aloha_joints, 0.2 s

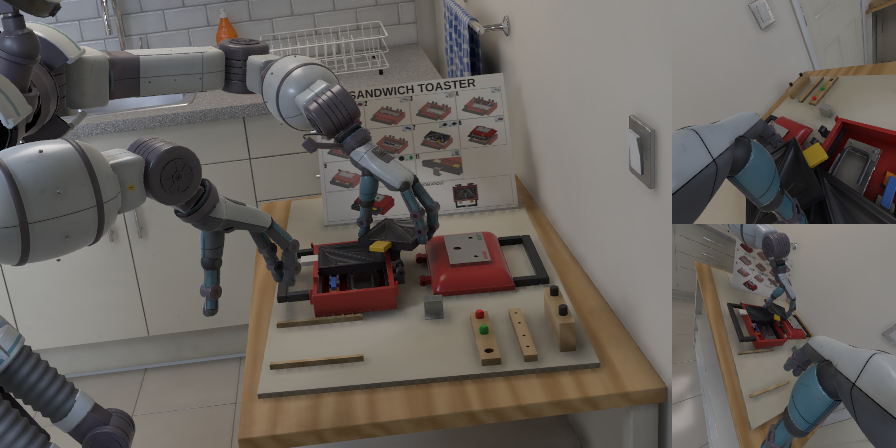R joints 94 93 -69 132 91 -50 -4, 519 -345 178, 0 0 -100, 74 67 0, 112, tips 21 -8 153, 30 124 155, 6 125 155. L joints 107 42 -89 108 55 -59 49, 745 34 95, -1 -4 -100, -90 44 -1, 102, tips 21 4 155, 30 -119 155, 6 -119 155. Torso joints 434. Base. Camera 741 -1639 754, -6 93 -35, 99 2 -11
[1.863, 0.730, -1.547, 1.894, 0.953, -1.021, 0.862, 0.86, 0.021, 0.004, 0.155, 0.030, -0.119, 0.155, 0.006, -0.119, 0.155, 1.636, 1.625, -1.205, 2.309, 1.596, -0.875, -0.069, 0.95, 0.021, -0.008, 0.153, 0.030, 0.124, 0.155, 0.006, 0.125, 0.155, 0.434, 0.000, 0.000, 0.000]

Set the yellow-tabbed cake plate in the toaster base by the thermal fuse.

[1.877, 0.727, -1.556, 1.889, 1.063, -0.956, 0.679, 0.74, 0.022, -0.036, 0.156, 0.030, -0.091, 0.156, 0.006, -0.105, 0.155, 1.636, 1.625, -1.204, 2.309, 1.596, -0.875, -0.068, 0.94, 0.021, -0.008, 0.153, 0.030, 0.124, 0.155, 0.006, 0.125, 0.155, 0.434, 0.000, 0.000, 0.000]
